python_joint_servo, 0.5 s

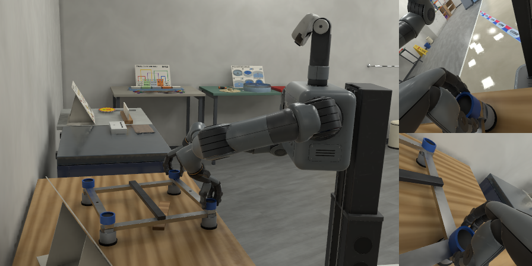R joints -3 42 0 101 23 -63 33, 533 -483 98, 1 1 -100, 92 -40 0, 45, tips 16 16 124, 26 77 124, 6 78 125, -15 71 121. L joints 75 23 -89 95 107 -51 -60, 376 -136 93, 1 0 -100, 68 73 1, 44, tips 17 -16 123, 26 -76 125, 6 -77 124, -15 -71 121. Torso joints 736. Base. Camera 403 1437 712, 1 -98 -22, -100 -2 3
right.servo_j([-0.056, 0.730, 0.007, 1.758, 0.405, -1.098, 0.579])
right.gripper.move(0.045)
right.move_thumb(0.016, 0.016, 0.124)
right.move_index(0.026, 0.077, 0.124)
right.move_middle(0.006, 0.078, 0.125)
right.move_ring(-0.015, 0.071, 0.121)
left.servo_j([1.301, 0.407, -1.545, 1.662, 1.875, -0.883, -1.044])
left.gripper.move(0.044)
left.move_thumb(0.017, -0.016, 0.123)
left.move_index(0.026, -0.076, 0.125)
left.move_middle(0.006, -0.077, 0.124)
left.move_ring(-0.015, -0.071, 0.121)
torso.move(0.736)
base.move(0.000, 0.000, 0.000)

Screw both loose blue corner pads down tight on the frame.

right.servo_j([0.246, 0.423, -0.023, 1.478, -0.224, -1.688, 1.486])
right.gripper.move(0.031)
right.move_thumb(0.017, 0.022, 0.123)
right.move_index(0.026, 0.073, 0.125)
right.move_middle(0.006, 0.074, 0.124)
right.move_ring(-0.015, 0.072, 0.121)
left.servo_j([1.369, 0.007, -1.502, 1.163, 1.980, -1.579, -2.020])
left.gripper.move(0.030)
left.move_thumb(0.017, -0.020, 0.123)
left.move_index(0.026, -0.074, 0.124)
left.move_middle(0.006, -0.075, 0.125)
torso.move(0.735)
